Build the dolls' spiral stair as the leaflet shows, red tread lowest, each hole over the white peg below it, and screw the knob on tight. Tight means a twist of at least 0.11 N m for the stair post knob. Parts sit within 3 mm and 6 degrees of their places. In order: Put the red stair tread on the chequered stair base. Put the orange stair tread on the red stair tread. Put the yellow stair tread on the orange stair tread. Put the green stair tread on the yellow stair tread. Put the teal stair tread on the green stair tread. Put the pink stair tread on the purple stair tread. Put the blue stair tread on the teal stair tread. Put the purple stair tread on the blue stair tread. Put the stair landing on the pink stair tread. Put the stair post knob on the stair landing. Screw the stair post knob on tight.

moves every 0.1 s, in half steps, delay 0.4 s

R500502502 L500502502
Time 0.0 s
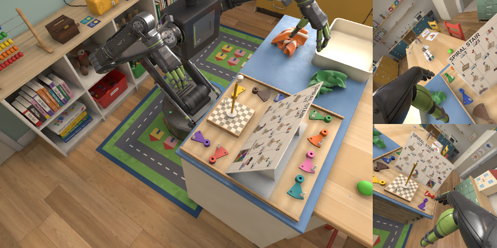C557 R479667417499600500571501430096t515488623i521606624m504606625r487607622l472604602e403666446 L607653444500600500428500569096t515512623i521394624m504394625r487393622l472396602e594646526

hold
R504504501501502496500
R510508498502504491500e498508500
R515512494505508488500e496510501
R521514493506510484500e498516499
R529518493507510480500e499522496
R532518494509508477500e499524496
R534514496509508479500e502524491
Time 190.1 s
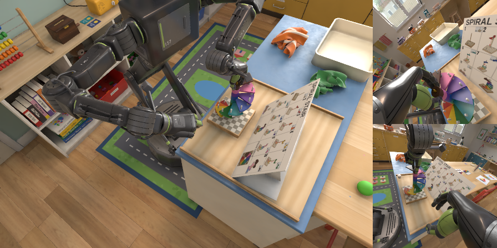C557 R488667360496594534599500511046t515517625i524578626m506577625r490541566l479539560e400631372 L541677415505600502435505424023t515474624i524436625m506435625r490457556l478458551e552607458

hold
Li499504499m500505499
Lt500496499i500502499m500502499
Lt500501500i500499500m500499500
L501500504t500503500i500497500m500497500
L500496502t500504500i500496500m500496500
L500490502t500510500i500489500m500489500r500501502l500501501e502502501
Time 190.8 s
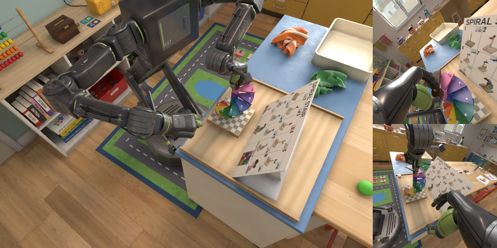C557 R488668360496594534599500511046t515517625i524578626m506577625r490541566l479539560e400631372 L541677415505600502435505424023t515474624i523436625m507435625r490457556l478458551e552607458

L499474502t500508500r500502506l501502505e507502504
L501458504t500505500i500492500r500501505l500501504e508498506
L501450504r500501503l500501503e498482509
L501454504r500502503l501502503e488470509
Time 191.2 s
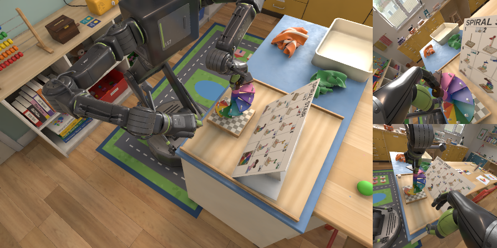C557 R488668360496594534599500511046t515517625i524578626m506577625r490541566l479539560e400631372 L541676415505600502435505425030t515477624i524433625m507432625r490457556l478458551e552607458

L499472502r500502504l501502503e487476505
hold
Ll500500502
Lr500499501
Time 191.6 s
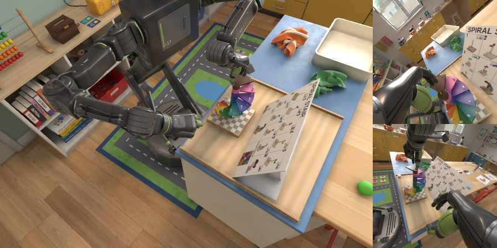C557 R488668360496594534599500511046t515517625i524578626m506577625r490541566l479539560e400631372 L541667415505600502435505424046t515484624i524423625m507423625r490459561l478460555e554606460

Rt500494500i499505500m500506500 L503500505r500499501
Rt500492500i499508500m500508500 L509486510498508499500l500499501
Rm500507500 L515474517498518499500e502464526
Rt500496500 L525482525495534497500e499442546
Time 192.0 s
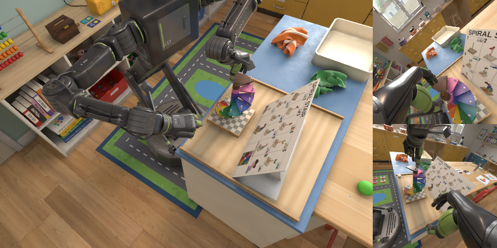C557 R488668360496594534599500511046t515517625i524578626m506577625r490541566l479539560e400631372 L541665415505600502435505424046t515484624i524423625m507423625r490461565l479462558e552603460

R501500506 L534494531493548496500e509440560
R512500522 L537500534493554496500e529460565
R525500543 L539502533493556498500e544478569
R539502566498502499500 L539506533493556498500e550490574
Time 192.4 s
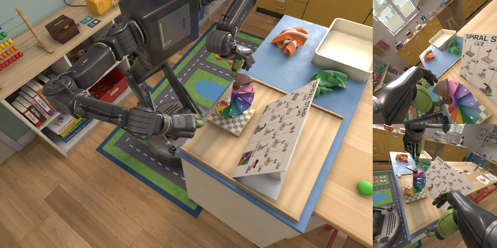C557 R488668360496594534599500511059t515510625i523585626m506584625r490541566l479539560e400631372 L543662416506600501430505429046t515484624i524423625m507423625r490460566l479461559e553599463

R552500586496502499500 L537506532491556498500e553498581
R560500598494504500500 L535504532492554500500e559510586
R563502604492504500500 L537504532492554502500e565526595
R566504607491504498500 L539506531492556502500
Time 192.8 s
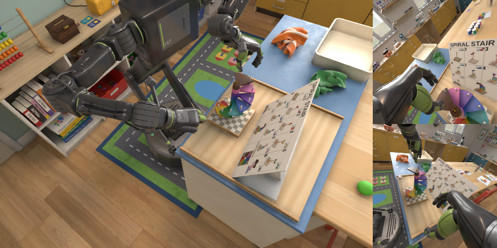C557 R491667366496594534599500511062t515508625i523585626m506585625r490541566l479539560e400631371 L552661423507599492406504466046t515484624i524423625m507423625r490460566l479461560e559590478

R567506609491506498500 L539506531492554502500
R564508608491506498500e577456493 L539506531492554502500
R564510608492504500500e590446498 L539506531493556504500
R564512606494504500500e603444507 L539506531493556506500
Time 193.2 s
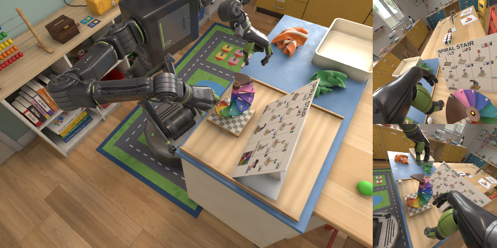C557 R505667387497596529600500508062t515508625i523586626m506585625r490541566l479539560e406627370 L559662430501599484400503507046t515484624i524423625m507423625r490460566l479461560e572593497

R564516608493506498500e614446517 L539508531493556506500
R564516606491506498500 L538508530493556506500
R563514604491506498500 L538506528496556507500
R565514603492506500500 L538506528498556507500
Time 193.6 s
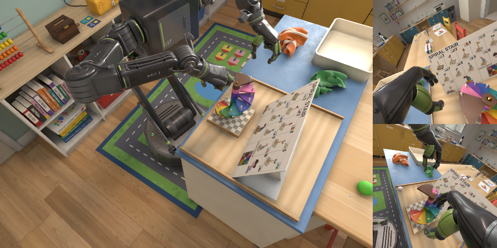C557 R520669410499597523600500506062t515508625i523586626m506585625r490541566l479539560e423618368 L567663436491598480412501548046t515484624i524423625m507423625r490460566l479461560e582604522

R565514603492506500500e626470567 L540506527498556507500
R563514604491506498500e619476579 L542506527498556507500
R561514604493506498500e610486586 L542506529498552507500
R561520602493506498500e606506587 L538506530497536505500
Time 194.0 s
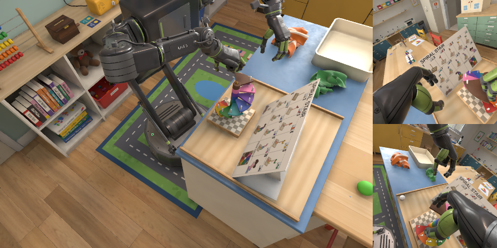C557 R532672430500599517600500503062t515508625i523586626m506585625r490541566l479539560e449607374 L574664441479596482435500576046t515484624i524423625m507423625r490460566l479461560e584619544

R557532597492504500500e605550575 L531504525498518500500
R550560582492504500500e598600554 L516502515500508500500
R538586561491506498500e582634541 L503502503500502500500
R521606534493506498500e556648525
